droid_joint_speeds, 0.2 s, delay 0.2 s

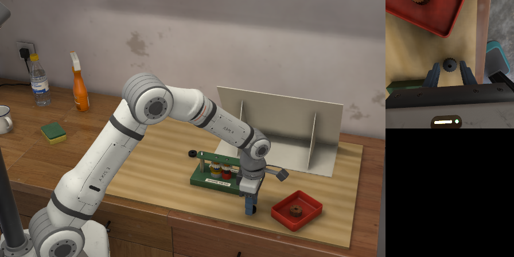R joints -16 35 98 0 47 -132, 597 151 35, 0 0 -100, -53 -85 0, 41. Torso joints 517. Base. Camera 230 -961 1077, 15 82 -55, 98 -19 -2

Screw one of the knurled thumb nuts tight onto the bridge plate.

[0.00, 0.01, -0.01, 0.00, 0.00, 0.00, 0.63, 0.000, 0.000, 0.000, 0.00]
